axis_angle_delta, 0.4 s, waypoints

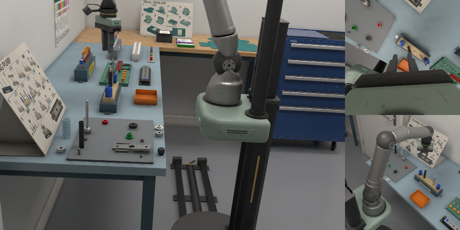R 512 -2 251, 0 0 -100, 64 -76 0, 27. Base. Camera 348 1527 598, -7 -93 -37, -100 4 7

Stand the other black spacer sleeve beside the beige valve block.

position: 1.8 15.5 -2.0; rotation: 0.06 0.11 -0.99 0.4; gripper: 2.8
base: 0.0 0.0 0.0
